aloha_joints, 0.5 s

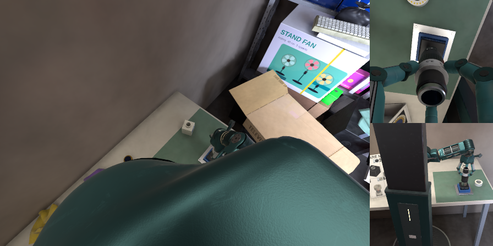R joints 83 3 106 38 -96 113, 188 -318 156, -1 0 -100, -99 13 1, 44, tips 0 -30 152, 26 15 152, -27 15 152. Torso joints 839. Base. Camera 81 -40 915, 37 -28 -89, -61 -79 0
[1.445, 0.050, 1.856, 0.669, -1.669, 1.979, 0.30, 0.000, -0.030, 0.152, 0.026, 0.015, 0.152, -0.027, 0.015, 0.152, 0.839, 0.000, 0.000, 0.000]

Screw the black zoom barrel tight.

[1.297, -0.077, 2.000, 0.176, -1.244, 2.883, 0.31, 0.000, -0.032, 0.152, 0.027, 0.015, 0.152, -0.027, 0.016, 0.153, 0.839, 0.000, 0.000, 0.000]
